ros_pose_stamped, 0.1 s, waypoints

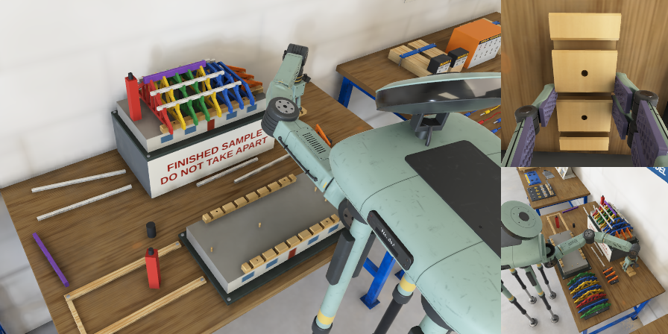R 864 -117 54, 0 0 -100, -97 -24 0, 57. Base. Camera -341 642 1062, 65 -34 -68, -40 -92 7
pose: {position: {x: 0.8638, y: -0.1168, z: 0.0536}, orientation: {x: -0.789, y: 0.615, z: -0.001, w: 0.001}}
gripper: {position: 0.0574}
base: {forward: 0.0000, left: 0.0000, turn_left: 0.000}

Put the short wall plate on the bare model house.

pose: {position: {x: 0.8343, y: -0.1216, z: 0.0882}, orientation: {x: -0.787, y: 0.617, z: 0.000, w: 0.000}}
gripper: {position: 0.0483}
base: {forward: -0.0003, left: 0.0001, turn_left: 0.000}
